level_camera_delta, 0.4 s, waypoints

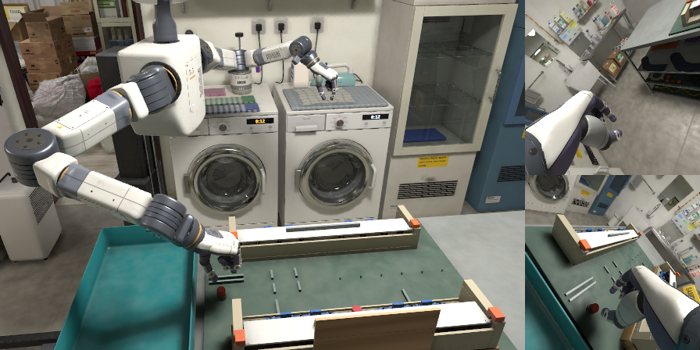R -95 629 708, 8 100 -3, 87 -6 48, 18, tips 15 23 125, 16 70 125, 6 43 74, -10 40 66, -21 39 60. L 254 503 1585, 12 99 -1, -89 11 44, 7, tips 15 -31 124, 15 -62 125, 6 -43 74, -10 -40 66, -22 -39 59. Camera 717, -1 47 88, 100 1 0

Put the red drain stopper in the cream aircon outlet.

R490520496500499500501t500500500i500500500m500500500r500500500l500500500 L501500500500500500501t500501500i500500499m500500500r500500500l500500500
